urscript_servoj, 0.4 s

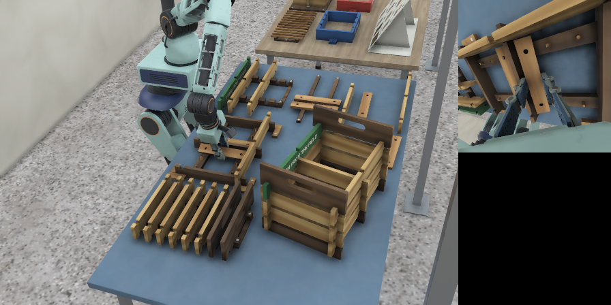R joints 32 52 -35 101 44 65 -92, 297 -311 843, 1 41 -91, 1 -91 -41, 33. Torso joints 374. Base. Camera 898 -1630 1944, -32 73 -61, 93 35 -7
servoj([0.5556, 0.9136, -0.6162, 1.7678, 0.7690, 1.1376, -1.6025])
rq_move(194)
set_torso([0.374])
set_base([0.000, 0.000, 0.0000])

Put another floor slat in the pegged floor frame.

servoj([0.5555, 0.9105, -0.6158, 1.7717, 0.7696, 1.1340, -1.6043])
rq_move(167)
set_base([0.000, 0.000, 0.0001])
